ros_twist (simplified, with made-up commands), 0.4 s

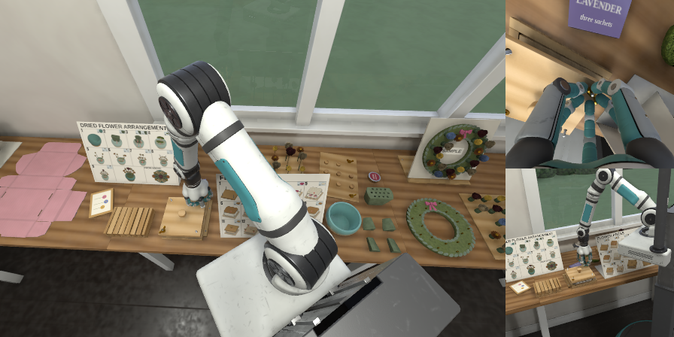R 496 115 80, 0 0 -100, -85 -52 0, 21, tips 0 -19 147, 17 -5 147, 11 15 147, -11 14 146, -17 -6 146. Base. Camera 4 151 942, 49 -30 -82, -52 -86 0

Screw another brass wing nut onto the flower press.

twist: {linear: {x: 0.000, y: 0.000, z: 0.014}, angular: {x: 0.00, y: 0.00, z: -0.10}}
gripper: {position: 0.020}
thumb: {thumb_x: 0.000, thumb_y: 0.000, thumb_z: 0.000}
index: {index_x: 0.000, index_y: 0.000, index_z: 0.000}
middle: {middle_x: 0.000, middle_y: 0.000, middle_z: 0.000}
ring: {ring_x: 0.000, ring_y: 0.000, ring_z: 0.000}
little: {little_x: 0.000, little_y: 0.000, little_z: 0.000}
cmd_vel: {linear: {x: 0.000, y: 0.000}, angular: {z: 0.000}}
